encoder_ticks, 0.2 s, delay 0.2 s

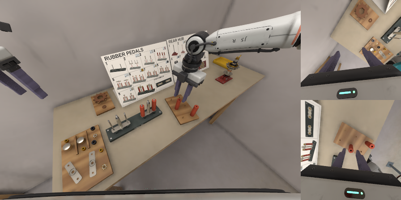R joints 116 28 -124 88 -66 70 -79, 509 -164 116, 0 0 -100, -78 -63 0, 42. L joints -35 114 41 91 110 -94 3, 433 453 229, 0 0 -100, -22 -97 0, 92. Torso joints 381. Base. Head -1 48. Camera 148 -1 498, 67 -1 -75, -2 -100 0
3363,2362,633,3053,1302,2849,1145,42,1654,3346,2519,3081,3294,981,2088,92,381,0,0,2048,2037,2597

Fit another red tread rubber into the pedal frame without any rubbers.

3325,2358,621,3054,1274,2812,1155,42,1654,3346,2519,3081,3294,981,2088,92,381,0,0,2048,2038,2597
